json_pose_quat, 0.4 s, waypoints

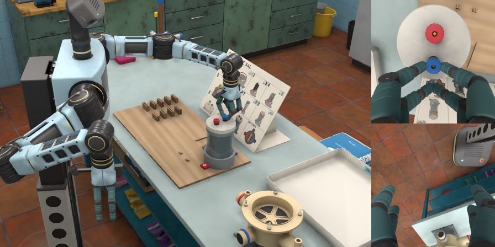R 132 -491 318, 0 0 -100, 0 100 0, 112, tips 19 -66 131, 19 66 131, -19 66 131, -19 -66 131. L 590 95 226, 0 -1 -100, -55 84 0, 18, tips 18 17 130, 19 -17 131, -19 -5 127, -19 5 127. Base. Camera 248 -1570 1248, 8 84 -53, 100 -10 0
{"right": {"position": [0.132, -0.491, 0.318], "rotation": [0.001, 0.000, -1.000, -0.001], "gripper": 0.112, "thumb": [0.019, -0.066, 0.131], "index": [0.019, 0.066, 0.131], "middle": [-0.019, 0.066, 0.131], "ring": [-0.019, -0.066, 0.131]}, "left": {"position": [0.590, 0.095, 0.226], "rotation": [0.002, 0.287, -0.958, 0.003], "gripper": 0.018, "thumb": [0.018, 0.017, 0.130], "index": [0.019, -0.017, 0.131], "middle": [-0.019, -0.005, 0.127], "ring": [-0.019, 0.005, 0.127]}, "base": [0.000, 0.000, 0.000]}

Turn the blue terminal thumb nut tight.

{"right": {"position": [0.132, -0.490, 0.318]}, "left": {"position": [0.592, 0.091, 0.226], "rotation": [0.003, 0.177, -0.984, 0.002], "gripper": 0.003, "thumb": [0.018, -0.001, 0.123], "index": [0.019, 0.012, 0.116], "middle": [-0.019, 0.011, 0.117], "ring": [-0.019, -0.011, 0.117]}}
